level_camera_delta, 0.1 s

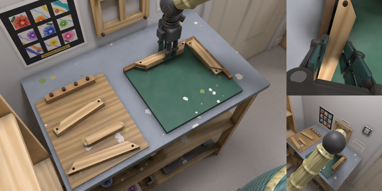R 95 820 755, -1 100 0, 51 0 -86, 36. Base. Camera 890, 0 84 55, 100 0 0

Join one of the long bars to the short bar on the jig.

R501518501500500500464 B500500500
